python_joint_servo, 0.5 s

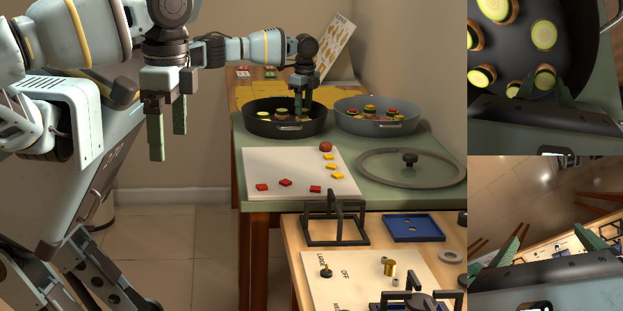R joints 28 118 33 116 -50 102 -140, 339 -365 311, 0 0 -100, 0 100 0, 110. L joints 111 75 -80 56 87 -91 -49, 465 692 48, 0 0 -100, 51 86 0, 40. Torso joints 382. Base. Camera 606 -1213 629, -18 91 -36, 98 19 0
right.servo_j([0.491, 2.067, 0.577, 2.031, -0.864, 1.781, -2.450])
right.gripper.move(0.110)
left.servo_j([1.941, 1.304, -1.399, 0.978, 1.521, -1.590, -0.863])
left.gripper.move(0.040)
torso.move(0.382)
base.move(0.000, 0.000, 0.000)

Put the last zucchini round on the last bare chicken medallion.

left.servo_j([1.915, 1.299, -1.402, 0.972, 1.525, -1.568, -0.864])
left.gripper.move(0.055)
